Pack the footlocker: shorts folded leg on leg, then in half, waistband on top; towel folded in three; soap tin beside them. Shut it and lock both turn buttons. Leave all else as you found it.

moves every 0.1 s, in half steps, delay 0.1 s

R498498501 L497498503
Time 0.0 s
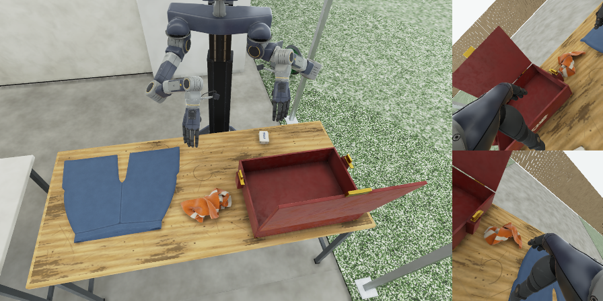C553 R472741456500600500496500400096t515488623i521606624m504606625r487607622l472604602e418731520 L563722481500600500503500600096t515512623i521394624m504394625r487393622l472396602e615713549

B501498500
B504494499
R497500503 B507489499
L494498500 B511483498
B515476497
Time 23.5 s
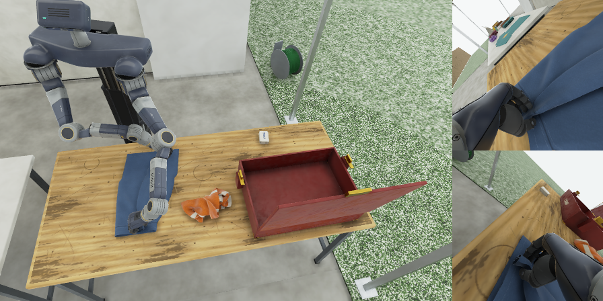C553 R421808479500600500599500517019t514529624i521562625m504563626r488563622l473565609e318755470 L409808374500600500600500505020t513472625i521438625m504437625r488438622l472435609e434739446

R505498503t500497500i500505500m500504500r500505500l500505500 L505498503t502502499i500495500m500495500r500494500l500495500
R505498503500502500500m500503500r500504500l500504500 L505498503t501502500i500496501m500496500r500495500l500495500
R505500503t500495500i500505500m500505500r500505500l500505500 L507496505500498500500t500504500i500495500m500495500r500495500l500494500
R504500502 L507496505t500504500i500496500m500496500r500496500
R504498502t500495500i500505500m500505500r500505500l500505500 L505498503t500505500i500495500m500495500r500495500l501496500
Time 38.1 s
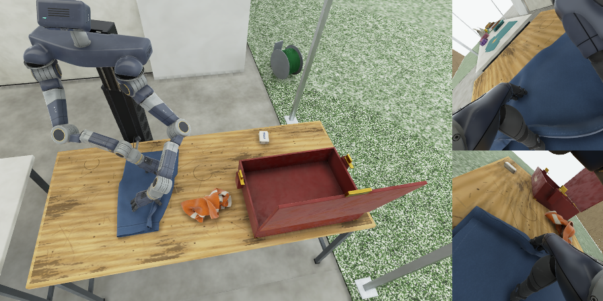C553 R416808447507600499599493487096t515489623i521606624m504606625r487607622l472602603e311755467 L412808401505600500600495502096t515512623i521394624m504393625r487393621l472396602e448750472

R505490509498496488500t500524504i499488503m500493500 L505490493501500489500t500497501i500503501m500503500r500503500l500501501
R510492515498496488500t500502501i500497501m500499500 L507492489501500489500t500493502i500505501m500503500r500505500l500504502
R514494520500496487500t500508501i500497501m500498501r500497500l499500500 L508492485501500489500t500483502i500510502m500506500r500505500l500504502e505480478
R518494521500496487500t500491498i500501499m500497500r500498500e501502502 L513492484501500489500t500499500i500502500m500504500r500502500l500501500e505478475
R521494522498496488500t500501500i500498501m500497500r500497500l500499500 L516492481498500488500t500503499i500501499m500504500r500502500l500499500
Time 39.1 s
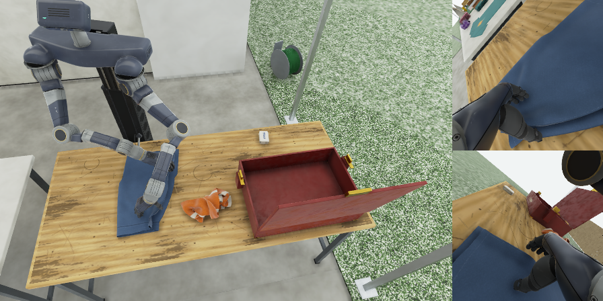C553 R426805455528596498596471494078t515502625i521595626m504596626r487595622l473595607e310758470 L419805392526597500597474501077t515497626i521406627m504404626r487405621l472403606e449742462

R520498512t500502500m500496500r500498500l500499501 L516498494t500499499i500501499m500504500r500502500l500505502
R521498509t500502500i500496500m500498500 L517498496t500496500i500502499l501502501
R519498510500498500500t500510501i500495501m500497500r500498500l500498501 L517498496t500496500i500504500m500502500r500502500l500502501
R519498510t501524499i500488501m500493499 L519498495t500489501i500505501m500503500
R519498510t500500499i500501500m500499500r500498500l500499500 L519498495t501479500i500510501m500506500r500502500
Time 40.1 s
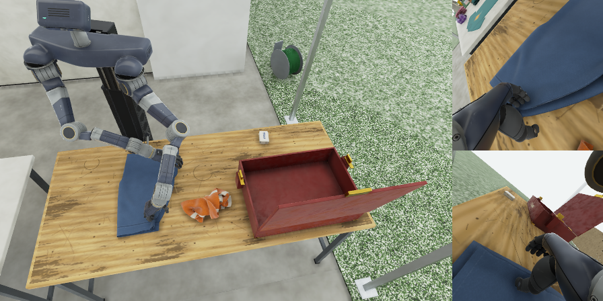C553 R437805459531595499595469496064t515508624i521587625m504588625r487589622l472590608e321754471 L430805388529596500596471501056t515485624i521416625m504414625r488415621l472413609e449739460

R519498507499498498500m500500501r500497500l500497501 L523500502t500501500i500501500m500501500r500501500l501501500
R518498509t500506500i500497500m500499500r500494500l500494500 L522500505m500501500l500501500
R516500507t500501500i500499500m500499500r500498500l500499500 L519498505498500501500l500501500e506492498
Rt500507500i500496500m500497500r500496500l500497499 L513498502
Rt500498500i500501500m500499500r500503500l500503499 L504498502500500500500
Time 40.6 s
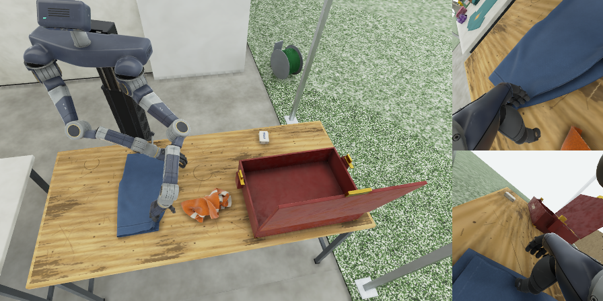C553 R443806461531595499595469497061t515510625i521585625m504586625r488583622l473585610e327752472 L436805388528596500596472501062t515492625i521415625m504414625r488414621l472412609e450738460

R498498501 L498498504
Rr500503500 L497498503
Rl500501500
R497496503 L498496501
R496486501 L498484504
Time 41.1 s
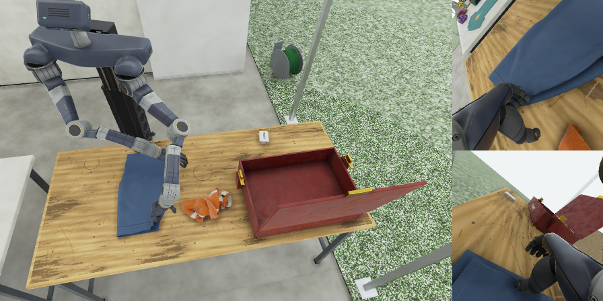C553 R444805461532595499595468497062t515508625i521585625m504585625r488586622l472588609e327752472 L437805388528596500596472501062t515492624i521415625m504414625r488414621l472412609e450738460

R494474502 L498472504
R491468502 L498468504
R488470502 L497470505
R487474500 L496474508
R484478500m500501500r500501500l500501500 L498476510500498500500t500501500i500499500l500499500
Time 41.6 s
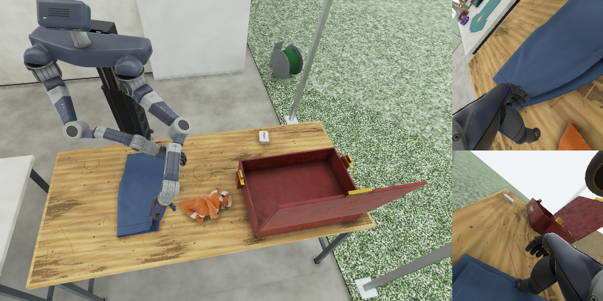C553 R442799460532595499595468497062t515508625i521586625m504585625r488586622l472588609e325751470 L437799389528596500596472501062t515492624i521415625m504414625r488414621l472412609e452736461

R477480498501508504500 L499478508500488503500
R471480496504518507500t500499500i500501500m500501500e479504491 L499480511500476506500m500499500r500499500
R459480492505522509500e471510496 L500482516499470508500t500501500
R448482488505524509500t500499500i500501500m500501500r500501500l500501500e463518502 L500482518499470508500i500499500
R437482485505524506500t500499500e455524506 L500482521498470507500t500501500m500499500
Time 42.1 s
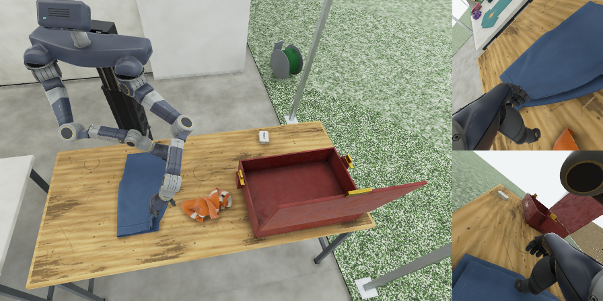C553 R435794459527596498595473487064t515508625i521586625m504586625r487587622l472589609e319753468 L437794391524597504596476516064t515492624i521414625m504414625r488413621l472411609e455737466

R431484483505524506500t500499500i500501500m500501500r500501500 L499482524498470507500t500501500i500499500m500499500r500499500l500499500
R424484481505522509500t500499500m500501500 L498484525499470508500t500501500e512510542
R422486479505522509500t500498500i500501500m500501500r500501500 L498484528499472508500t500502500i500499500m500499500r500499500
R423488476505522509500t500499500i500501500m500501500l500501500 L499486530498472507500
R423488476505522509500t500499500i500501500m500501500r500501500 L500488531498470507500i500499500m500499500r500499500l500499499
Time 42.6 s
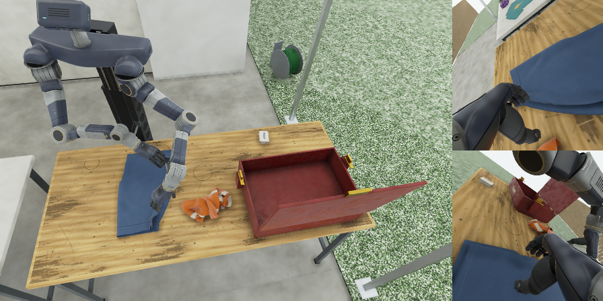C553 R416790453520598497591480464066t515506625i521587625m504587625r487588622l472590609e305760472 L437790398515599508589483542066t515494625i521413625m504413625r488412621l472410609e458741477

R425490477505522509500t500499500i500501500m500501500r500501500 L500490531499470508500i500499500
R432494479505522509500i500501500m500501500r500501500l500501500 L497490531499470508500t500501500i500499500m500499500r500499500l500498499
R441496479503522510500t500499500i500501500m500501500r500501500 L496492529499470508500i500499500m500499500r500499500
R448496481505522509500t500499500i500501500m500501500r500501500 L496496529498472507500t500501500i500499500m500499500r500499500l499496499
R455498481504524505500e487504506 L495500528498470504500t500501500m500499500r500499500
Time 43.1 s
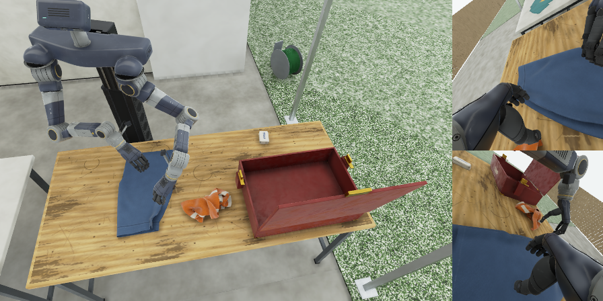C553 R397788447513599498582489444069t515505625i521589625m504589625r487589622l472591609e296765478 L436787406505599510574490566069t515495625i521411626m504411625r487411621l473413610e457748491

R461500478503524503500t500499500i500501500m500501500r500501500l500501500 L493500529497468503500t500501500i500499500m500499500r500499500l499496499
R465502477503524503500t500499500 L492500528497468503500l500498499e477524548
R468500475503524500500t500499500i500501500m500501500r500501500 L490500529497468503500t500501500i500499500m500499500r500499500e476524546
R468502472503524500500t500499500 L490500529497468503500e468528545
R471502472503522500500t500499500i500501500m500501500r500501500l500502499 L488502529497468503500t500501500i500499500m500499500r500499500l500497499e457532542
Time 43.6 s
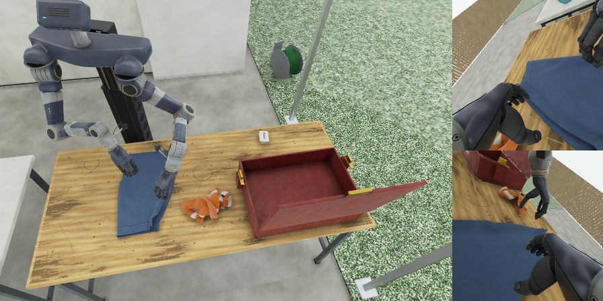C553 R386788440510600499568493427071t515504625i521590625m504590625r487590622l472591609e293767481 L434788413499600508552494585071t515496625i521410626m504410625r487410621l473410609e451755504

R476502471501522502500t500499500 L488502526497472503500t500501500e435546529
R478504471501520502500 L488500523496474501500e392572502
R480506470503520500500t500499500i500501500m500501500r500501500 L488502523497472503500t500501500i500499500m500499500r500499500l499498499e354582482
R479506466503522500500 L486506527497470503500e339564473
R480506464503524500500t500499500i500501500m500501500 L483510533498470501500t500501500m500499500r500499500l500498499e342542474
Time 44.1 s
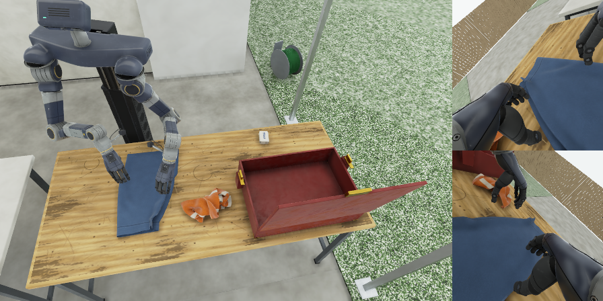C553 R380789432509600500551495414073t515503625i521591626m504591625r487591622l473590609e292767481 L432788419494600503526499597073t515497625i521409626m504409625r487409621l473408608e426771509

R485508463503524500500 L484510534498468501500e352520476
R489510462501524502500t500499500i500501500m500501500r500501500l500504499 L483512533498468501500t500501500i500499500m500499500r500499500e360504477
R492512462501524502500 L483512533497468503500e368490480
R494508471502518499500 L483510527498476501500e406484491
R497502487 L492506515
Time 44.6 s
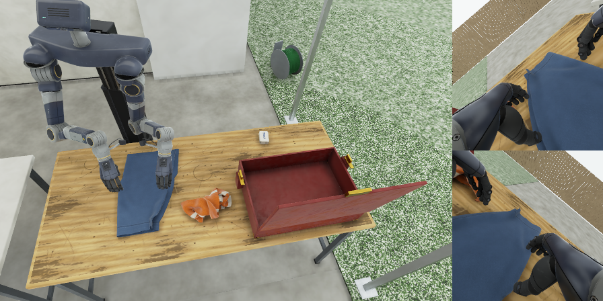C553 R376792421508600501530498405075t515502625i521592626m504592625r487592622l473593608e295765478 L427792427492600497495502600075t515498625i521408626m504408625r487408621l473409609e385775503

L498500504500498500500
L500500503
hold
R498500501
R497512500 L497510500
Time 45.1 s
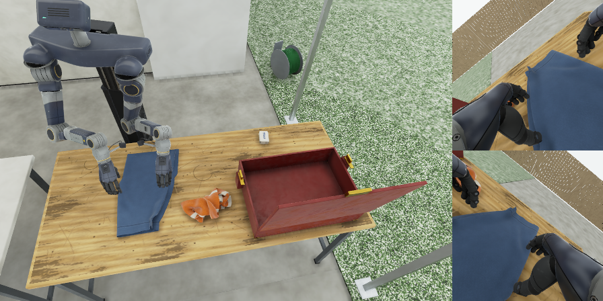C553 R376792419509600501527498404075t515502625i521592626m504592625r487593622l473594607e295765477 L426792429491600497490502599075t515498625i521408626m504408625r487407621l473409609e379774503

R497534500 L493534498e481494505
R497548500 L489548499e476492512
R497548500 L490548501e480494514
R498540501 L493540501e489496515
R498534501 L496532501e496498514
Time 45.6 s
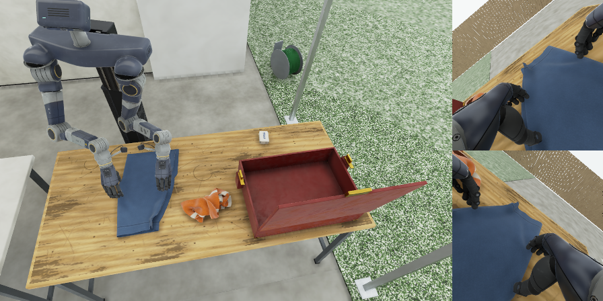C553 R375802419509600501527498404075t515502625i521592626m504592625r487593622l473594607e295767480 L425801428491600497490502600075t515498625i521408626m504408625r487407621l473409609e375773505

R498526501 L496526501e500498513
R498522501 L498522501e501498510
R498516501 L498516501e502500509
R498514501 L498514501e504500507
R498512501 L498510501
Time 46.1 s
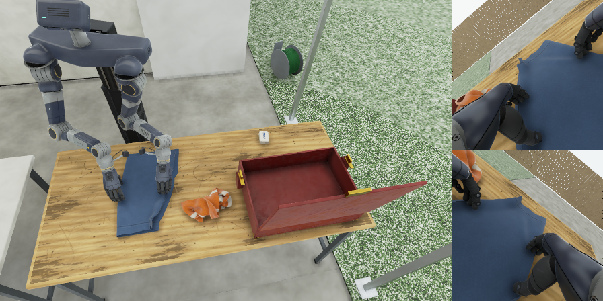C553 R375809419509600501527498404075t515502625i521592626m504592625r487593622l473594607e294768482 L424809428491600497490502600075t515498625i521408626m504408625r487407621l473409609e375772508

R497510503 L500506503
L498504501
R497506503t500498499
hold
Rt499497499m499500500
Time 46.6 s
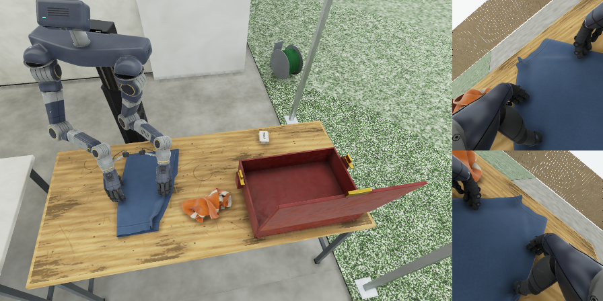C553 R375810419509600501527498404074t516503624i521592626m504592625r487593622l473594607e294768482 L424810428492600497490502599076t515499625i521408626m504408625r487407621l473409609e375772508

Rt499497500
Rt499504500i500499500m500499500r500494500l500495502 L500502503500500500500t500494500i500503500m500502500r500506500l499502501
Rt500512500i500495500m500497500 Lt501477499i499511500m500507500
Rt500519499i500492500m500495500 Lt502461495i499520499m500511499
Rt500519499i500491500m500494500r500497500l500497500 Lt502463494i499519499m500513499r500505500l500504500
Rt500515499i500492500m500492500r500495500l500495500 Lt501478495i500515498m500514499r500511500l500511500
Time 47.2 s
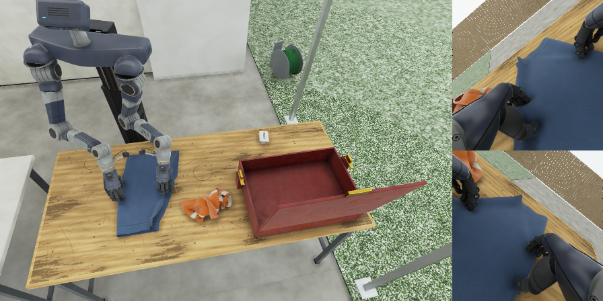C553 R375810419509600501527498404059t516514624i521586626m504590625r487587622l473589609e294768482 L424810428492600497490502600038t516472623i520423625m504416624r487413621l472411609e375772508

Rt500507500i500494500m500492500r500493500l500494500 Lt500496499m500513500r500516500l500515499
Rt500503500m500493500r500493500l500494500 Lt499505502m500511500r500515500l500514499
Rt500501500i500497500m500494500r500493500l500494500 Lt499508502i500501500r500510500l500509500
Rt499500500 Lt499507502i500500501r500505500l500505500
Rt500497500i500501500m499498500r500499500l499500500 Lt499509502i500495501m500499500r500498500l500498501
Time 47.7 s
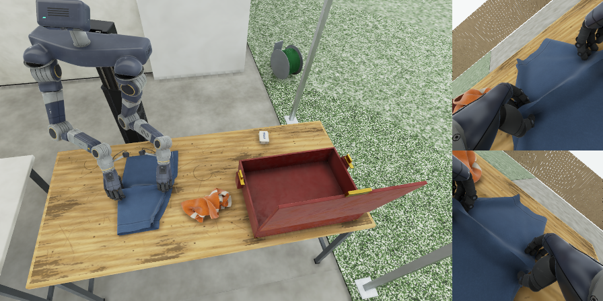C553 R375810419509600500527498404044t516522624i521579626m505582625r487577622l473579609e294768482 L424810428492600497490502600019t516466622i521434624m504430625r487432622l472431609e375772508

Rt499491501i500504500m499501500r500505500l500506500 Lt499517503i500488502m500491501r500488501l500488501
Rt499488501i500506500m499503500r500508500 Lt499522502i500483501m500486501r500484500l500484500
Rt500488501i500505500r500508500l501504500 Lt500520501i501486500m500487501r500487500l501489499
Rt500490500m500503501r501506500l500504500 L498502501t500517500i501491499m500490500r500493499l500493499
Rt500492500r501504500 Lt500513500i500497500m500493500
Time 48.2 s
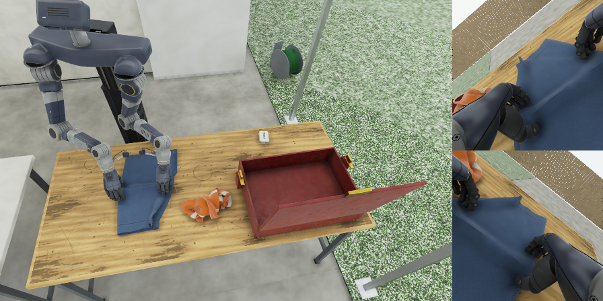C553 R375810419510600501527498404057t515512625i521584626m504584625r487584622l473585609e294768482 L424810428492600497490502599055t515486624i521416625m504417625r487417622l473416609e375772508

Rt500493500 Lt500510499m500495500
Rt500499500m500501500r500497500l500497500 Lt500502500i500503500m500501500r500502500l500502500
Rt500513499i500494500m500497500r500493500l500494500 Lt500486499i500507500m500503500r500505500l500505500
Rt501530496i499486499m500493499 Lt501469496i500514499m500508499r500504500
Rt503543489i499479497m500489498 Lt503456488i499520497m500512498
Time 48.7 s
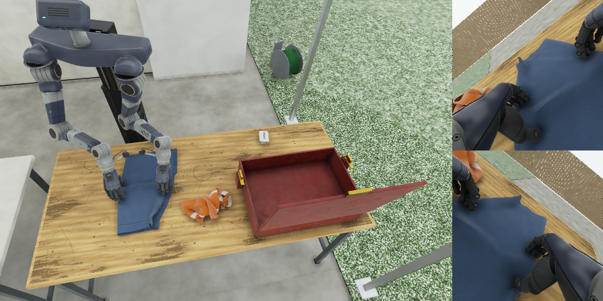C553 R375810419509600501527498404054t515513624i521581626m504583625r488582622l472583610e294768482 L424810428492600497490502600054t515486624i521419625m504415625r487419621l472417609e375772508

Ri500482497m500487498r500493500l500495500 Lt503466489i499518496m500513498r500505500l500504500
Rt501514496m500488499r500490500l500490500 Lt501486496i500511498m500511499r500509500l500509500
Rt499497502i500495499r500489500l500489500 Lt499503503i500503500m500507500r500511500l500511500
Rt499494503i500497499m500496500r500494500l500494500 Lt499507505i500501501m500503501r500507500l500506500
Rt498487505i500503501m500501501r500501500l500502500 Lt499515505i500495501m500498501r500499500l500499500
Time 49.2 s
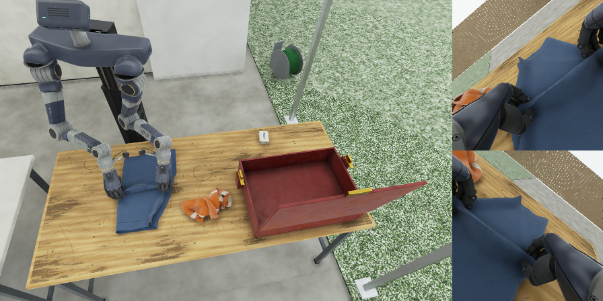C553 R375810418509600500527498404011t517542619i521565624m504570624r488570622l472571610e294768482 L424811428491600497490502600007t517455618i520437623m504430623r487430621l472428609e375772508

Rt498479505i500510502m500506501r500507500l500508500 Lt498523505i501489502m500494501r500493500l500493500
Rt498479503i500511501m499507501r500508500l500508500 Lt499523504i501488502m500493502r500492500l500492500
Rt499481502i500510501m499507501r500507500 Lt499520502i500491501m500493501
Rt499485501i500507501m499505501r500503500 Lt499515501i500494500m500495501
Rt500488500 Lt499512500i500498500m500496501
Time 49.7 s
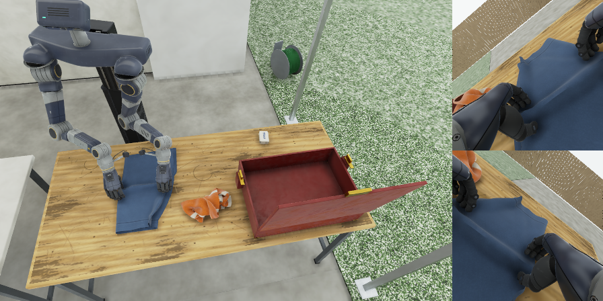C553 R375810419510600500527498404043t515519624i521577625m504577625r487578622l472579610e294768482 L424810428492600497490502599043t515481624i521424625m504424625r487422621l472420609e375772508

Ri500503500 Lm500497501
Rt500505500i500497499m501500500r500495500l500495500 Lt500494500i500503500m500501500r500505500l500505500
Rt501523497i500489498m500496499 Lt502477496i500510498m500505499
Rt503538490i500481496m500491498 Lt503462489i499518496m500509498
Rt504542484i500478495m500489498r500497500 Lt504460485i499520495m500512497r500503500l500503500
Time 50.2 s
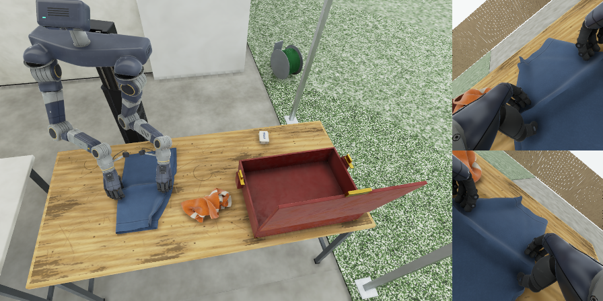C553 R375810419509600501527498404032t516526623i521572624m504575624r487574622l472575610e294768482 L424810428492600497490502600030t516472623i521429624m504425625r487426621l472425609e375772508

Rt503528488i499483496m500489498r500495500l500496500 Lt502476491m500511498r500505500l500505500
Rt500510497i499490498r500493500l500494500 Lt500495500i500507499r500507500l500507500
Rt500505499i499491498m500494499r500494500l501494500 Lt500500501i500507499m500504500r500507500l501507500
R498504504t499499501i500494499m500496500r500497500l501498500 Lt499505503i500504500m500501501r500503500l501503500
Rt498487504i501501500m500500501r500501500l500502500 Lt499515506i501498501m500498502r500498500l500498500
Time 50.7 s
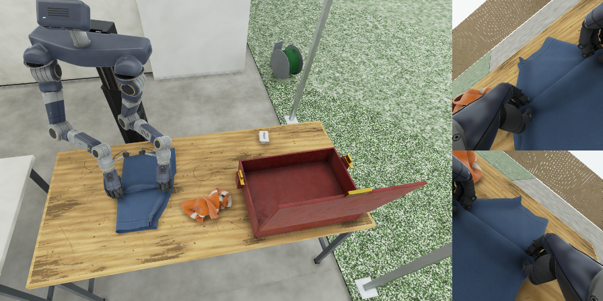C553 R375810419510600500527498404004t517546618i520564624m504567624r487567622l472568610e294768482 L424811428491600497490502600001t517453618i520438624m504435623r487435621l472433609e375772508

Rt498480505i501505501m500502501r500503500l500504500 Lt498521506i501493502m500495502r500495500l500495500
Rt498480505i500506502m500503502r500503500 Lt499519504i501492501
Rt499484504i500506502r501503500 Lt499514502i500494501m500495501
Rt499488502i500505501m500502501 Lt499510501m500496501
Rt499491501m500502501r501501499 Lt500508501m500496501
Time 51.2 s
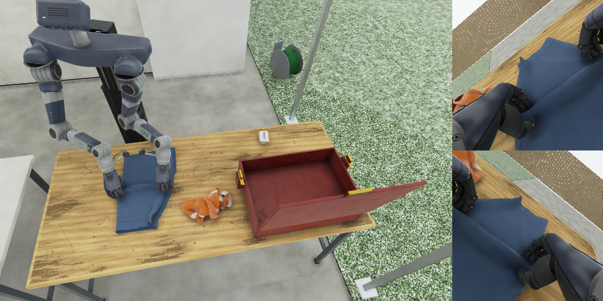C553 R375810419510600500527498404027t515526624i521569626m504569625r487570622l473572610e294768482 L424810428492600497490502599027t515473624i521431625m504432625r487430621l473428609e375772508

Rt499493501
Rt499498500i500499500r500496500l500497500 Lt500500501i500503500m500501501r500502500l500502500
Rt501514497i500492498m500497499r499493500l500494500 Lt501486497i500508498m500503499r500506500l500505500
Rt502528492i500485496m500493498 Lt503470490i499516495m500508497l500505500
Rt504537486i499481494m500490497 Lt504462483i499520493m500511496r500505500l500505500
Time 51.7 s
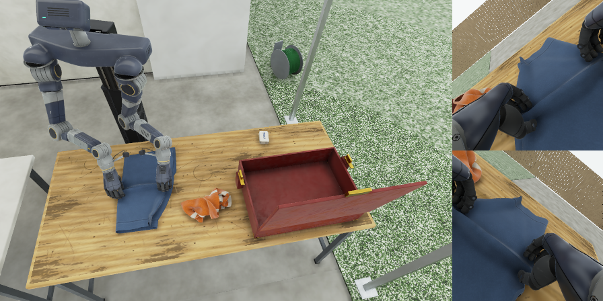C553 R375810419509600501527498404023t516529623i521566625m504568625r487566621l472568610e294768482 L424810428492600497490502600021t515469623i521436624m504432625r487434622l472432609e375772508

Rt503525490i499487496r500497500l500498500 Lt502478491i500511497m500508498r500503500l500504500
Rt501511496i500492498m500494499r501497500l500497500 Lt501493498i500507499m500503500r500503500l500504500
Rt500508497i500492498r501496500l500496500 Lt501495499r500503500l500503500
Rt500505498i500493499r500496500l500496500 Lt500498500i500506499m500503500r500504500l500503500
Rt501514494i499489497m500493498 Lt501493498i500508498m500504500r500504500l500503500
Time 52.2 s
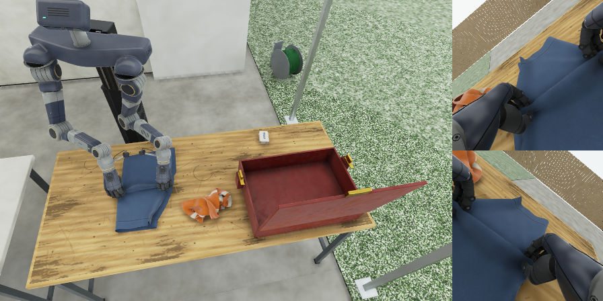C553 R375810419509600500527498404004t517543620i521561624m504563624r488561621l472563610e294768482 L424811428492600497490502600001t516456620i521440624m504438623r487439622l472438609e375772508

R497504503501502502500t501513494r500497500 Lt501494498
Rt502524487i499483493m500490497l500498500 Lt502483492i499514495m500507498r500502500l500502500
Rt503528484i499481492m500489497 Lt503478489i499517493m501509497r500502500l500502500
Rt504529483i500480492m501489496r500498500 Lt503475486i499519492m501510496
Rt504529483l500499500 Lt504472484i498521491m501511496r500502500l500502500
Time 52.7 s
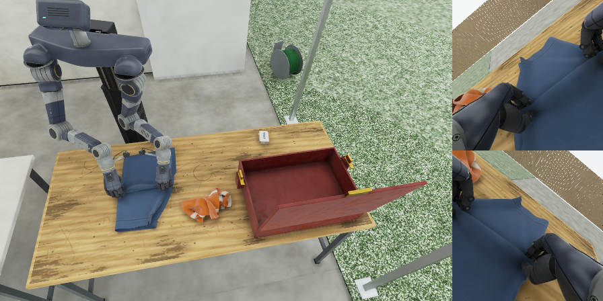C553 R375810419509600500527498404001t516544620i519560624m504560624r487558621l472559610e294768482 L424810428492600497490502600000t517456620i522441625m504440625r487443622l472441609e375772508

Rt504529483i499478491m501489496r500498500l500498500 Lt504471483i497522490m500512495
Rt502530482m500488495r500498500 Li499523490r500502500
Ri498477490r500498500 Lt505471482i500524490m500512495r500502500l500501500
Rl500499500 Lm501512495r500502500l500502500
Lt504472483m501512495r500502500
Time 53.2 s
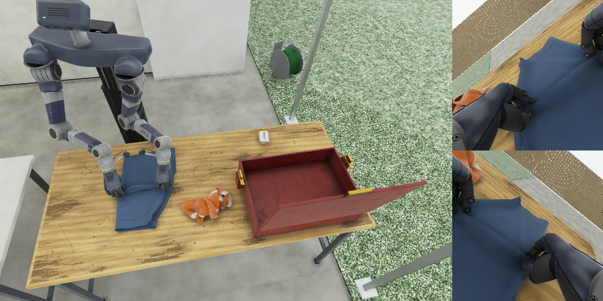C553 R375810419509600500527498404000t516545620i517560625m504559624r487556622l472557610e294768482 L424810428491600497490502600000t516453620i527442625m503442624r487445622l472443609e375772508

Rt504530482r500499500 Li495523490l500502500
L501502502m501512495r500502500
Rl500499500 Lt506472483i496524489
Ri502476490r501499500 Lt508471482i499525488m502513494l501501500
Rm500488495
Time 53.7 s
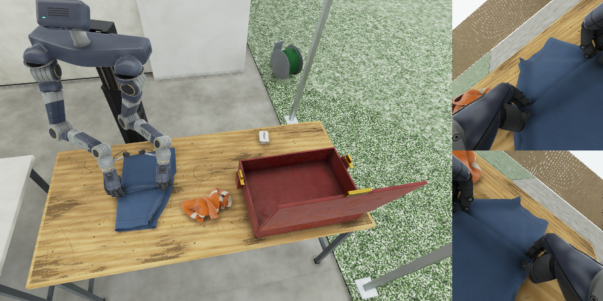C553 R375810419509600500527498404000t517545621i518561625m504560624r487555622l472556610e294768482 L424810428491600497490502600000t513452620i522442626m503442625r487448622l472446609e375772508

Lr500501500l500501500
R497506503501500502500r500499500
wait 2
L500496503
Ri504475490 L500490503
L501486502m501514494
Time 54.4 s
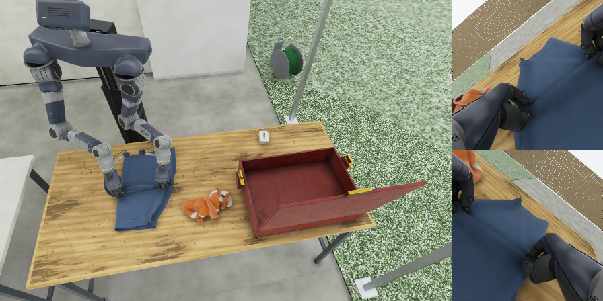C553 R376810419509600500527498404000t516545621i516561625m503559624r488554622l472556610e295768482 L424810428491600497490502600000t514452620i523442626m504442625r487449622l472447609e375772508

Rt504531481m502488495 L500486500t507472483i497524489
Rr500499500l501499500 L498490501t505480489i497519492m501511495r500499500l500499500
Rm501488495 Lt503499500i498507497m501503498r500493500l500494500
Ri498475489 L501496502t502513504i500498499m501498499r501492499l501493500
Lt502516505i499497500m500498500r500492500l500493500
